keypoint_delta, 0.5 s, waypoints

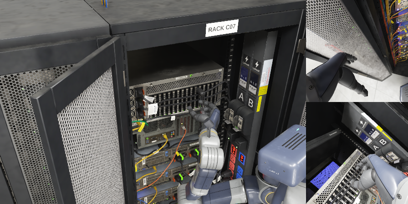R 143 551 934, -54 -8 84, 83 -18 52, 22, tips 15 21 124, 15 72 126, 6 43 74, -10 40 66, -22 39 60. L 8 825 469, 0 100 0, 92 0 -39, 96, tips 15 12 123, 21 -106 124, 4 -106 125, -13 -107 122, -28 -104 102. Camera 2252, -1 50 87, 100 3 0

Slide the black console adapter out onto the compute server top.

R523466541540552524539565510t500501501i500499500m499500501r500500500l501501500 L500500500
